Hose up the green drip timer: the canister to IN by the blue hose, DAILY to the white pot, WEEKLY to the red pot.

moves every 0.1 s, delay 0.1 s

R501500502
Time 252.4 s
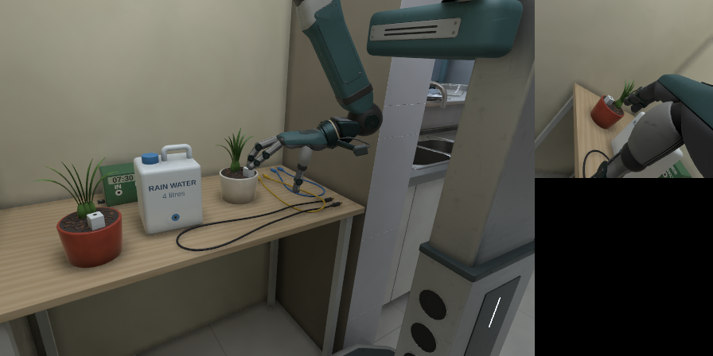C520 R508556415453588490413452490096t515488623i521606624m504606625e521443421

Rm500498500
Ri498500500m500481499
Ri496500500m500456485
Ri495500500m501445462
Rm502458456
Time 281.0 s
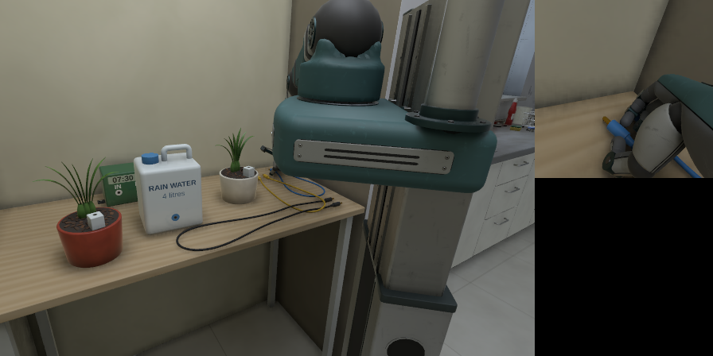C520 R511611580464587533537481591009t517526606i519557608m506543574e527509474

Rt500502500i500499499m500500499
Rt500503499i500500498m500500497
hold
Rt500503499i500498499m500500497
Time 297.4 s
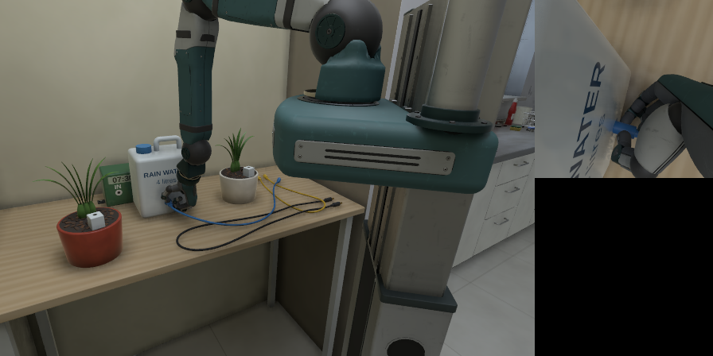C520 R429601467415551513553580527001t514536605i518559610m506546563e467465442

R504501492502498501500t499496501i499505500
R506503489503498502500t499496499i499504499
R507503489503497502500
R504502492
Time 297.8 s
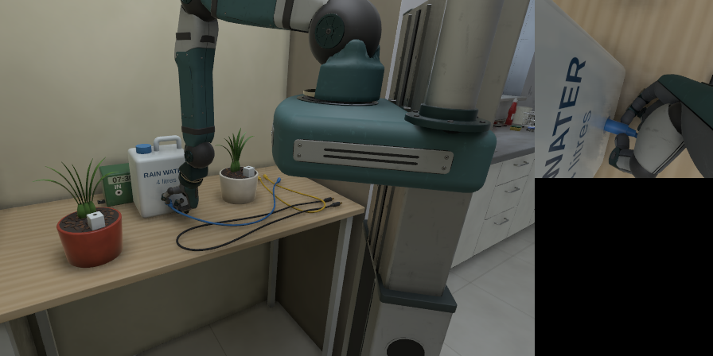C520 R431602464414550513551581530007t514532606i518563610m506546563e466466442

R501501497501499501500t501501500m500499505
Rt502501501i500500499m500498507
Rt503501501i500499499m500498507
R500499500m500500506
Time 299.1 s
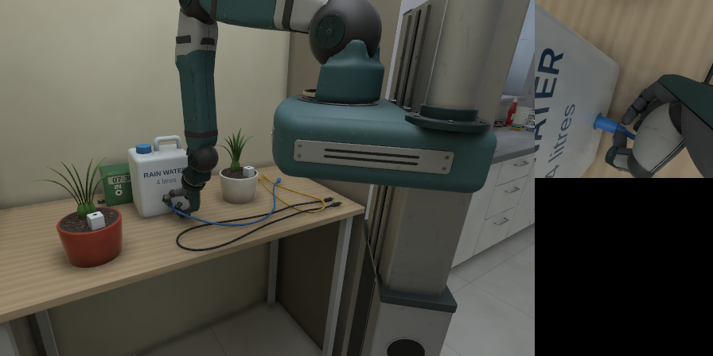C520 R432602462413548512549581533004t518533606i518561608m506543574e466467441

Rt500498500i500495500
Ri500495500
Ri500495500
Rt501503499i501497498
Rt501508496i501494495m500500497
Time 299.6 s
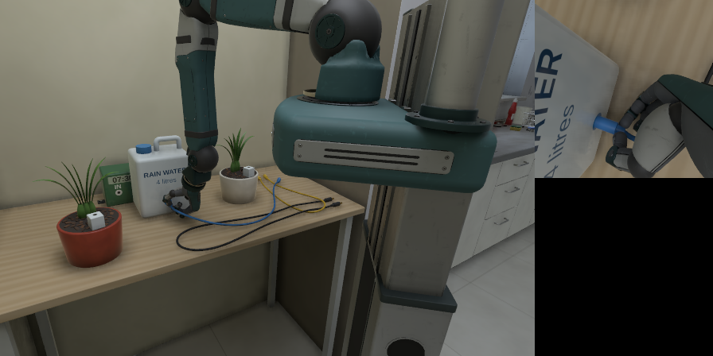C520 R432602462413548512549581533002t517532606i519555608m506544574e466467442

Rt501514494i502489493
Rt501509497i502492496m500500497
Rt501507498i501493497m500500497
Rt500508496i499491495m500500497
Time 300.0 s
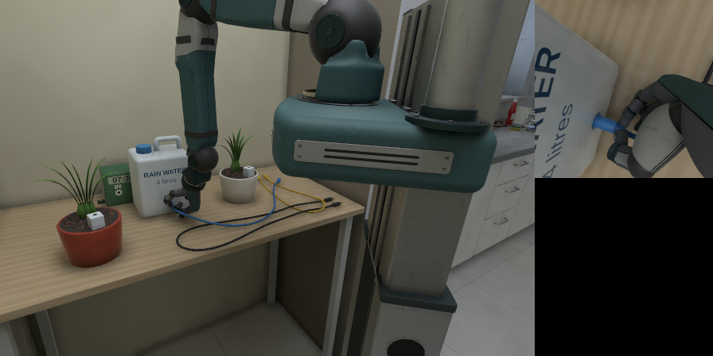C520 R432602462413548512549581532000t518535606i521555608m506544571e466467441

Rt500510495i500490494m500500497
Rt501511494i502489493m500500497
Rt502512494i503488493m500500497
Rm500500497
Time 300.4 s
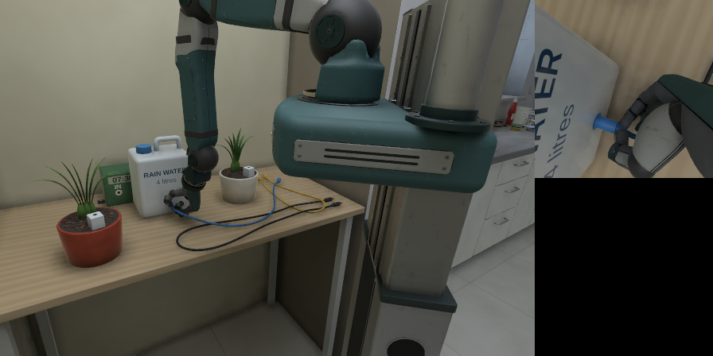C520 R432602462413548512549581532000t517536606i519555608m507544567e466467441

R498499501500500500500m500500497
R496499502m500501498
R495499504m500501498
R494499505
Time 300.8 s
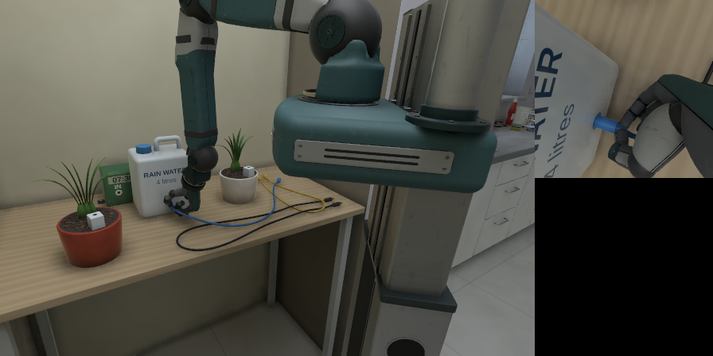C520 R432602462413548512549581532000t517536606i519554608m507544564e466467441

R493498506
R492498507
R491498508
R490497508
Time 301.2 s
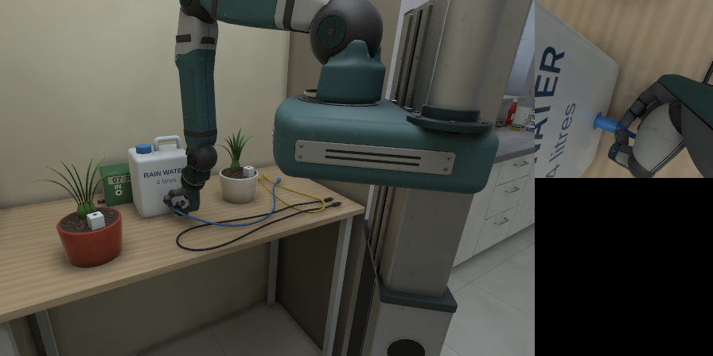C520 R432602462414549511550581532000t517536606i519555608m507545563e466466441

R489496508
hold
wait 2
R490495509501500501500t502514492i503484490
R490494509
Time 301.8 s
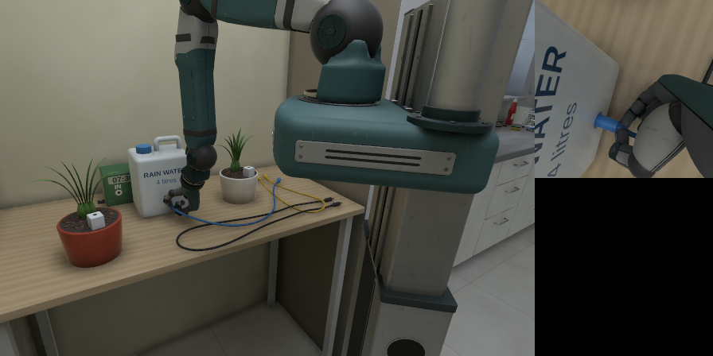C520 R432602462414549512550581531000t517537606i519556608m507545563e466466441

R490493509
R490493510i504483490
hold
hold
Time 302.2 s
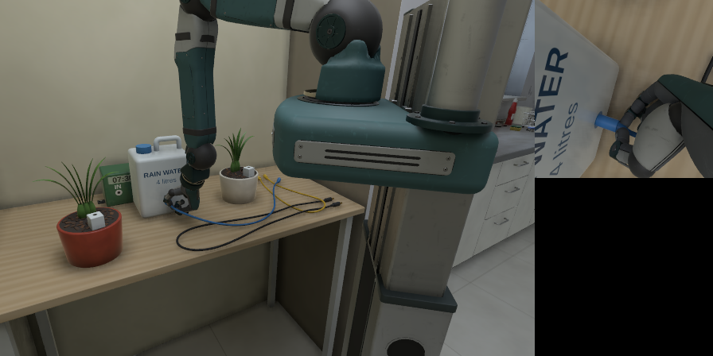C520 R432601462414550512551581531000t517538606i518557608m507545563e466465441

R489494510
hold
R490494510
R491494511
R491495511
hold
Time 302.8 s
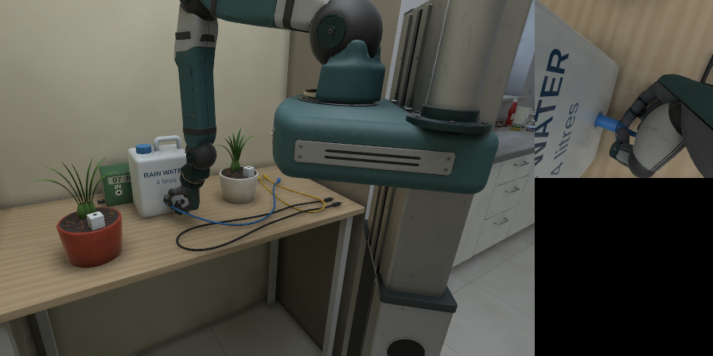C520 R432601462414550512551581531000t517538606i518557609m507545563e466465441

R490495510
R489495510
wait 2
R490493510
R491492510
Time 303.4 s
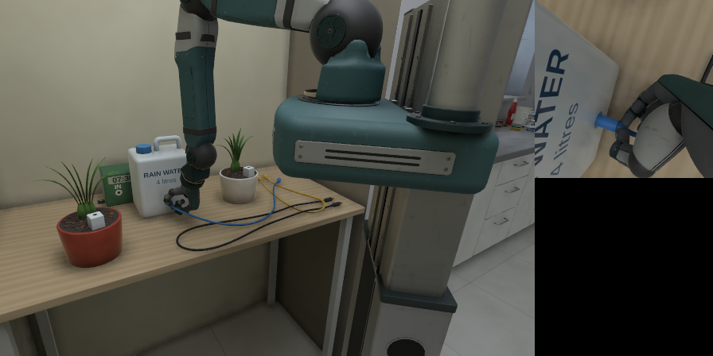C520 R432601462414550512551581531000t517538606i518557609m507545563e466465441

R491491510501500502500i504482489
hold
Rt502513491
Ri504481488
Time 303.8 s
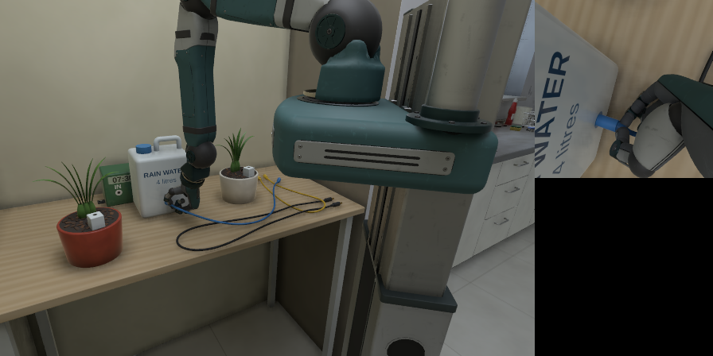C520 R432601462414550512551581530000t517539606i518557609m507545563e466464441

hold
R491492510
R491492511
R492493511
Rt502512492
R492494511
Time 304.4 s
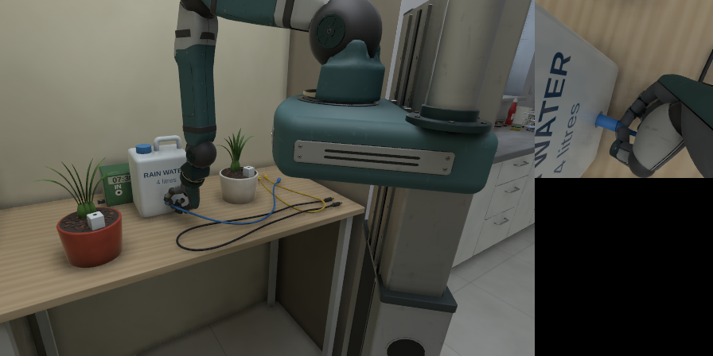C520 R432600462414550512551581530000t517539606i518558609m507545563e466464441

hold
hold
R491493510
hold
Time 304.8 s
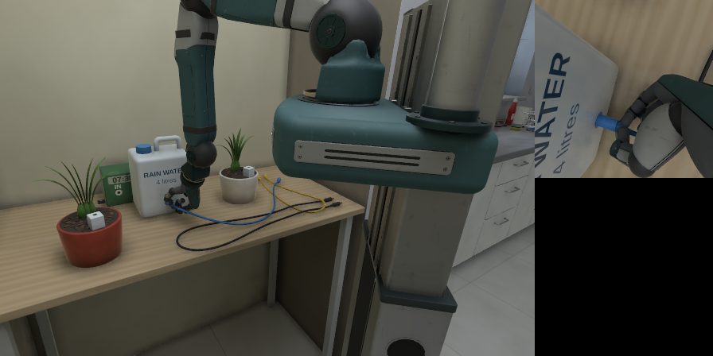C520 R432600462414550512551581530000t517539606i518558609m507545563e466464441

hold
R491495511
R491496510
R490497510
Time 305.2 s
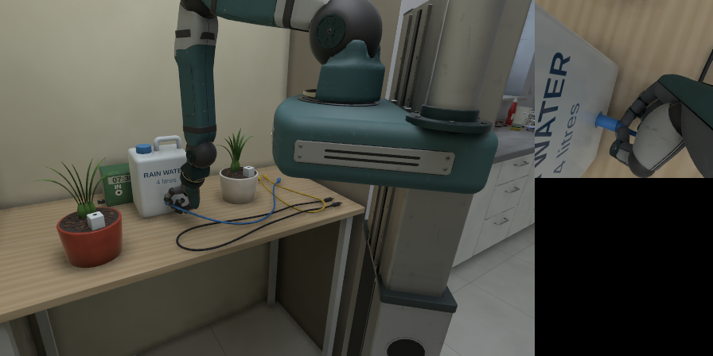C520 R432600462414550512551581530000t517539606i518558609m507545563e466464441

R490497510
R490497510
hold
hold
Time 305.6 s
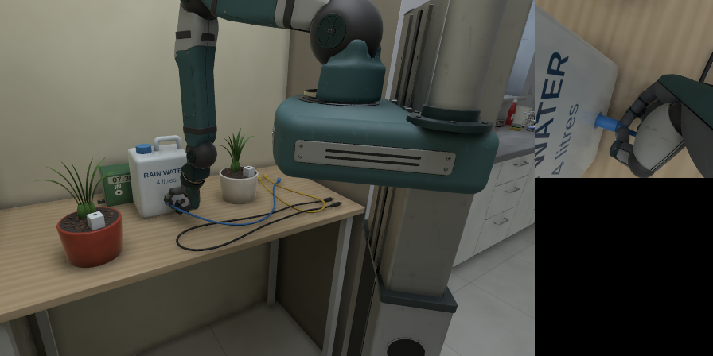C520 R432601462414549512551581530000t517539606i518557609m507545563e466465441

R490495509
R490495510
R491496510
hold
R491497510
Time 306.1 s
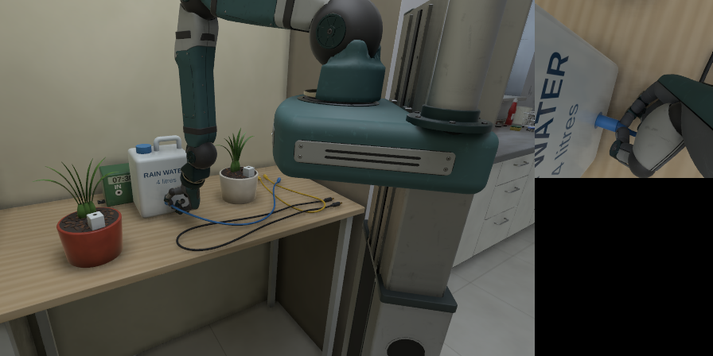C520 R432601462414549512551581530000t517539606i518557609m507545563e466465441

hold
R490496509
hold
hold
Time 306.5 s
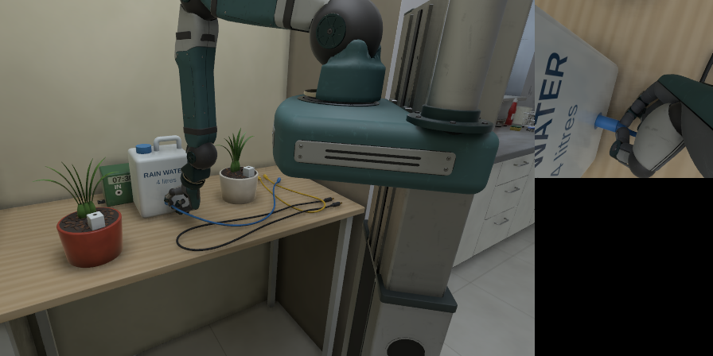C520 R432601462414549512551581530000t517539606i518557609m507545563e466465441

R495498504501500501500
R500500499500500500500
R502500496
R504500493500499500500
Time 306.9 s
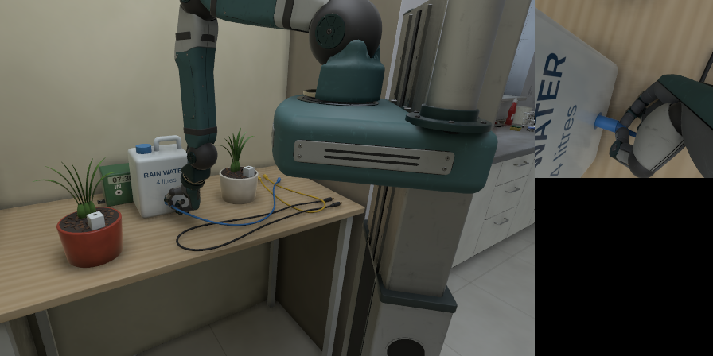C520 R432601462414549513550581530000t517538606i518556609m507545563e466465441

hold
R504499494500499499500
hold
Rt501515491
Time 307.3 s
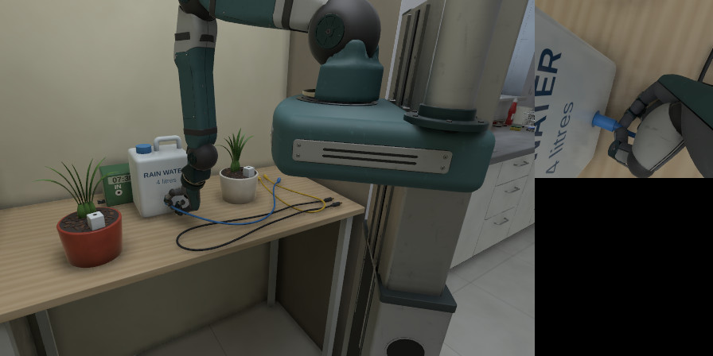C520 R432601461414549512550581530000t519538606i519555609m507545563e466465441

Ri504483488
hold
hold
R500499499500500500500i504482488
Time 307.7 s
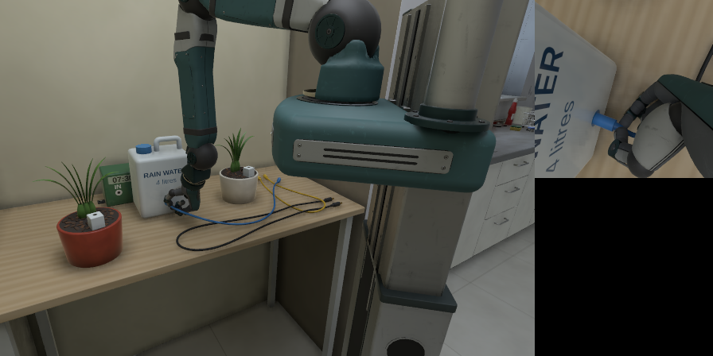C520 R432601460414549511550581530000t519538606i518555609m507545563e466465440

hold
hold
hold
R500500500
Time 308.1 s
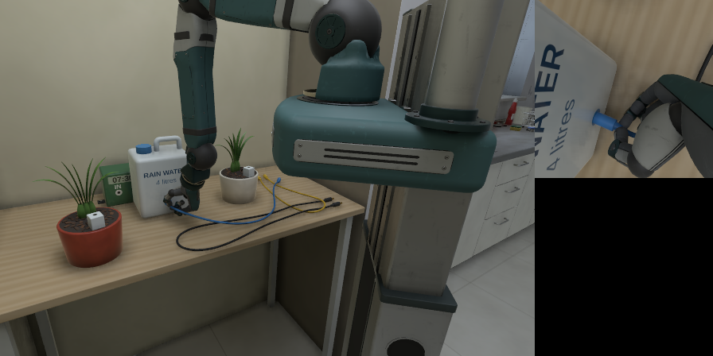C520 R432601460414549511550581530000t519538606i518555609m507545563e466465440

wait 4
R500500500
hold
hold
hold
